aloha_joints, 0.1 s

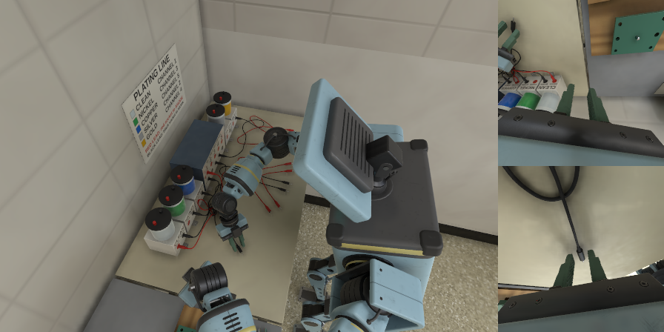R joints 98 8 -101 75 109 -67 -76, 432 61 23, -32 29 -90, -68 -73 1, 26. L joints 128 67 -104 117 85 -69 32, 496 302 221, 40 -14 -90, 34 94 0, 26. Torso joints 469. Base. Camera 265 535 1109, 17 -62 -77, -96 -27 1
[2.229, 1.167, -1.813, 2.050, 1.490, -1.196, 0.567, 0.23, 1.710, 0.132, -1.770, 1.315, 1.901, -1.175, -1.323, 0.24, 0.469, 0.000, 0.000, 0.000]

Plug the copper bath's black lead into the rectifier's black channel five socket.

[2.229, 1.167, -1.813, 2.050, 1.490, -1.195, 0.566, 0.23, 1.692, 0.122, -1.776, 1.305, 1.886, -1.161, -1.322, 0.24, 0.469, 0.000, 0.000, 0.000]
